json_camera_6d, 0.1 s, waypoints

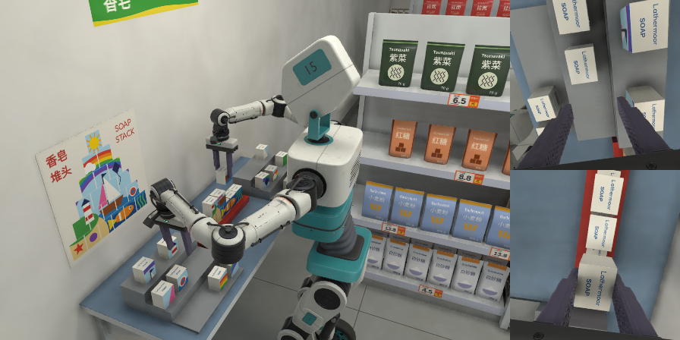R -135 15 1758, 3 88 48, -91 -18 38, 46. L -258 268 1388, 9 80 59, -91 -18 37, 66. Base. Camera 1059, -2 -88 -48
{"right": {"position": [-0.135, 0.015, 1.758], "rotation": [-0.419, 0.442, -0.793, -0.908, -0.179, 0.379], "gripper": 0.046}, "left": {"position": [-0.258, 0.268, 1.388], "rotation": [-0.405, 0.574, -0.712, -0.910, -0.177, 0.375], "gripper": 0.066}, "base": [0.000, 0.000, 0.000]}

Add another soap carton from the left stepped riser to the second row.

{"right": {"position": [-0.135, 0.014, 1.758], "rotation": [-0.427, 0.442, -0.789, -0.904, -0.186, 0.385], "gripper": 0.039}, "left": {"position": [-0.265, 0.302, 1.362], "rotation": [-0.415, 0.518, -0.747, -0.908, -0.184, 0.377], "gripper": 0.066}, "base": [0.000, 0.000, 0.000]}
